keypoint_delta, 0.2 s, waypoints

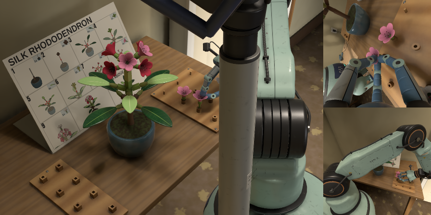R 135 942 1129, -63 60 -48, 47 80 37, 0, tips 0 -8 146, 6 5 146, -6 5 145. Base. Camera 1016, 0 66 75, 100 0 0

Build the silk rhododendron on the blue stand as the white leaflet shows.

R493476502501500500501500500t500511493i488490491m511491492
